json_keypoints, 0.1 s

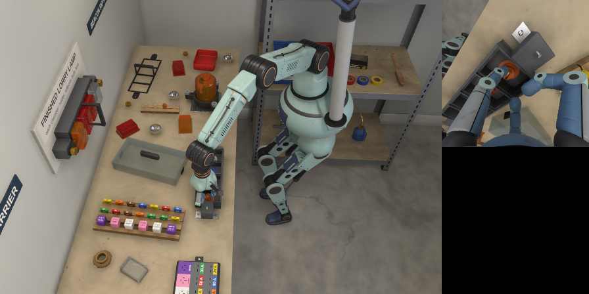R 456 445 49, -4 -2 -100, 100 9 -4, 25, tips 0 -23 155, 17 10 108, -16 9 109. Base. Camera 507 1306 1323, -8 -65 -76, -99 12 0
{"arm": {"points": [460.4, 446.9, 168.8, 434.0, 442.6, 49.7, 478.3, 446.7, 48.1], "thumb": [0.0, -23.1, 155.1], "index": [16.6, 9.6, 108.4], "middle": [-16.1, 9.2, 108.7]}, "base": [0.0, 0.0, 0.000]}

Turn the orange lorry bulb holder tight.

{"arm": {"points": [476.0, 448.0, 163.9, 453.9, 445.8, 43.7, 500.4, 448.8, 44.1], "thumb": [0.0, 26.9, 123.1], "index": [16.4, 9.7, 108.8], "middle": [-16.2, 9.2, 108.6]}, "base": [0.0, 0.1, 0.000]}
